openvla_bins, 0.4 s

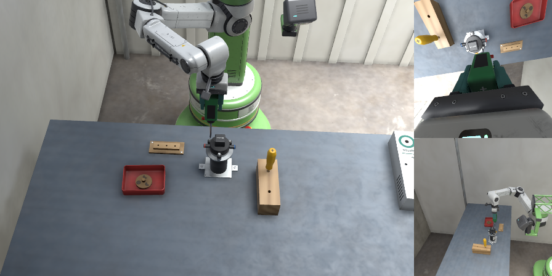R 14 -108 1568, -1 62 78, -100 -4 2, 46. Base. Camera 2344, 2 -62 -78

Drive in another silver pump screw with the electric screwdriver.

127 136 137 128 128 128 99 128 128 128
